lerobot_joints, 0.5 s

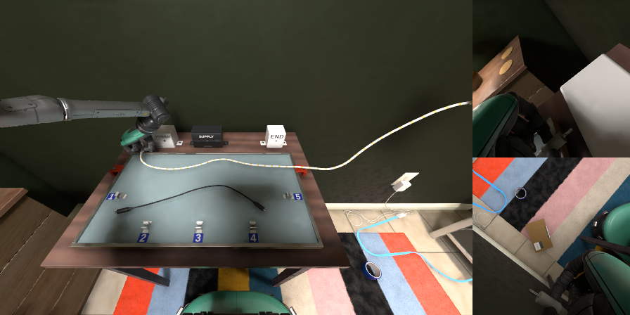R joints 131 75 -102 68 -87 98 -10, 537 -580 241, 74 3 -67, -67 -3 -74, 0, tips 18 35 106, 19 57 107, 6 45 63, -10 43 56, -22 41 51. L joints 112 34 -126 73 -105 91 -51, 599 355 12, -3 9 -100, 0 -100 -9, 1, tips 19 -35 106, 19 -56 107, 7 -45 62, -10 -43 56, -22 -42 51. Torso joints 191. Base. Head 0 35. Camera 170 0 430, 69 0 -72, 0 -100 0
{"right_j1.pos": 131.3, "right_j2.pos": 75.0, "right_j3.pos": -102.4, "right_j4.pos": 67.9, "right_j5.pos": -87.5, "right_j6.pos": 97.7, "right_j7.pos": -9.9, "right_grip.pos": 0, "right_thumb_x.pos": 18.1, "right_thumb_y.pos": 35.4, "right_thumb_z.pos": 105.7, "right_index_x.pos": 18.6, "right_index_y.pos": 56.7, "right_index_z.pos": 107.0, "right_middle_x.pos": 6.5, "right_middle_y.pos": 45.1, "right_middle_z.pos": 62.9, "right_ring_x.pos": -10.5, "right_ring_y.pos": 43.2, "right_ring_z.pos": 56.2, "right_little_x.pos": -22.0, "right_little_y.pos": 41.4, "right_little_z.pos": 51.4, "left_j1.pos": 112.1, "left_j2.pos": 34.4, "left_j3.pos": -126.4, "left_j4.pos": 73.2, "left_j5.pos": -105.2, "left_j6.pos": 91.0, "left_j7.pos": -51.3, "left_grip.pos": 1, "left_thumb_x.pos": 19.2, "left_thumb_y.pos": -35.1, "left_thumb_z.pos": 105.6, "left_index_x.pos": 18.7, "left_index_y.pos": -56.2, "left_index_z.pos": 106.9, "left_middle_x.pos": 6.7, "left_middle_y.pos": -45.3, "left_middle_z.pos": 62.3, "left_ring_x.pos": -10.3, "left_ring_y.pos": -43.1, "left_ring_z.pos": 55.7, "left_little_x.pos": -21.9, "left_little_y.pos": -41.7, "left_little_z.pos": 51.1, "t1.pos": 191.0, "forward.pos": 0.0, "left.pos": 0.0, "turn_left.pos": 0.0, "pan.pos": 0.1, "tilt.pos": 35.2}

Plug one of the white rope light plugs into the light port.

{"right_j1.pos": 131.3, "right_j2.pos": 75.0, "right_j3.pos": -102.4, "right_j4.pos": 67.8, "right_j5.pos": -87.4, "right_j6.pos": 97.7, "right_j7.pos": -9.9, "right_grip.pos": 0, "right_thumb_x.pos": 20.5, "right_thumb_y.pos": 51.5, "right_thumb_z.pos": 97.7, "right_index_x.pos": 22.7, "right_index_y.pos": 39.7, "right_index_z.pos": 94.3, "right_middle_x.pos": 6.5, "right_middle_y.pos": 44.4, "right_middle_z.pos": 62.8, "right_ring_x.pos": -10.2, "right_ring_y.pos": 43.1, "right_ring_z.pos": 55.9, "right_little_x.pos": -21.4, "right_little_y.pos": 41.2, "right_little_z.pos": 52.1, "left_j1.pos": 112.7, "left_j2.pos": 35.0, "left_j3.pos": -127.0, "left_j4.pos": 74.3, "left_j5.pos": -108.0, "left_j6.pos": 87.3, "left_j7.pos": -56.6, "left_grip.pos": 0, "left_thumb_x.pos": 19.4, "left_thumb_y.pos": -51.2, "left_thumb_z.pos": 96.7, "left_index_x.pos": 22.5, "left_index_y.pos": -39.5, "left_index_z.pos": 95.3, "left_middle_x.pos": 6.7, "left_middle_y.pos": -44.9, "left_middle_z.pos": 62.5, "left_ring_x.pos": -10.1, "left_ring_y.pos": -42.6, "left_ring_z.pos": 55.8, "left_little_x.pos": -21.3, "left_little_y.pos": -41.2, "left_little_z.pos": 51.9, "t1.pos": 191.0, "forward.pos": 0.1, "left.pos": 0.0, "turn_left.pos": 0.0, "pan.pos": 0.2, "tilt.pos": 35.2}
